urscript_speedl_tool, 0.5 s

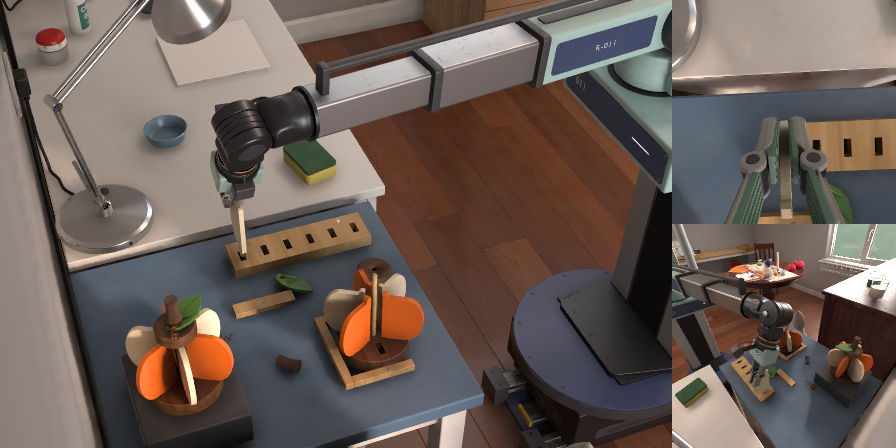R -175 1091 1271, -15 89 42, 94 0 33, 7. Base. Camera 1217, 0 67 74, 100 1 0

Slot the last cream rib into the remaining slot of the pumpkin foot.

speedl(in_tool([-0.067, 0.046, -0.053, -0.24, -0.22, 0.56]), a=5)
rq_move(255)
set_base([0.000, 0.000, 0.000])
